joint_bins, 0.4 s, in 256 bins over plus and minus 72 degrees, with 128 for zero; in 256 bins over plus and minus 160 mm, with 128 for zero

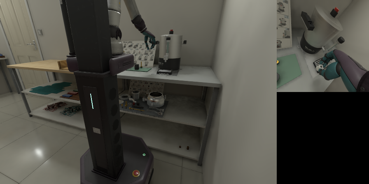R joints 6 13 5 116 -52 38 92, 490 -90 991, 0 0 -100, 59 -81 0, 11, tips 15 36 124, 23 63 125, 6 60 124, -10 43 56, -22 42 51. Torso joints 664. Base. Camera -598 -419 1044, 86 35 -37, 37 -93 -2

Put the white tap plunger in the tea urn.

147 134 123 121 131 118 112 0 127 127 128 128 127 128 128 128 128 128 128 128 128 128 128 128 128 128 128
